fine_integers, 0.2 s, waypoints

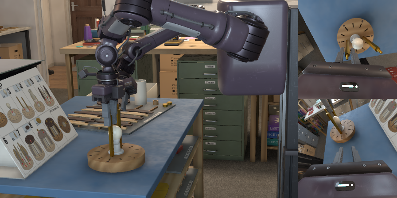R 490 -189 121, -2 82 -57, 94 -18 -28, 27. L 469 73 151, 0 0 -100, -42 -91 0, 22. Base. Camera 171 1512 574, 12 -96 -24, -99 -11 -4
48959,-18875,12144,-18375,-13153,-6708,2714,46911,7255,15068,30675,-6699,-11,2182,0,0,0

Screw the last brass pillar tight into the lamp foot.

48955,-18855,12145,-18377,-13164,-6717,2714,46961,7278,15102,31393,921,-21,2182,3,-16,-1
